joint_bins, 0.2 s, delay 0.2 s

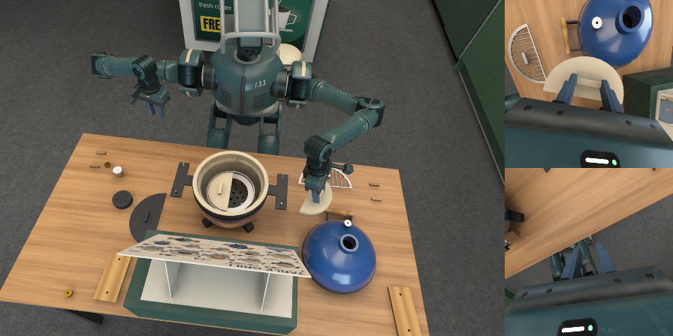R joints 118 80 -76 133 -56 115 -103, 254 -304 1000, 1 0 -100, -26 -97 0, 28. L joints 116 45 -98 88 -87 105 -71, 510 296 992, 11 24 -96, 93 -37 1, 43. Torso joints 256. Base. Camera 1036 83 1879, -56 -1 -83, -10 99 5

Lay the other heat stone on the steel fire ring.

128 128 128 128 127 128 128 66 133 102 124 120 144 126 159 78 129 128 128 128
